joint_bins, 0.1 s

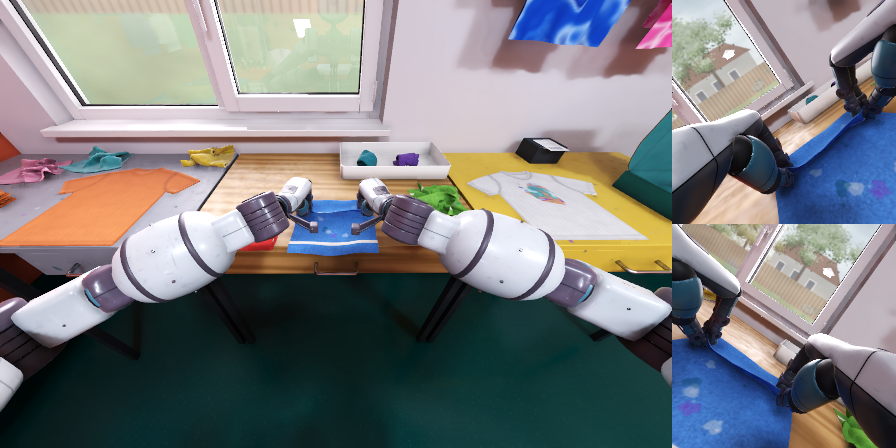R joints 90 45 -65 120 8 -65 67, 808 -85 796, 49 8 -87, 86 14 50, 0, tips 21 51 154, 30 66 155, 6 63 155. L joints 87 44 -60 119 9 -65 61, 815 92 794, 49 -7 -87, -86 15 -49, 0, tips 21 -46 154, 30 -61 154, 6 -59 154. Torso joints 266. Base. Head 0 42. Camera 265 0 1221, 74 0 -67, 0 -100 0

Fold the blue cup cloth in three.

126 129 128 130 123 128 130 0 128 128 128 128 128 128 128 128 128 125 129 128 130 124 129 130 1 128 128 128 128 128 128 128 128 128 128 128 128 128 128 128
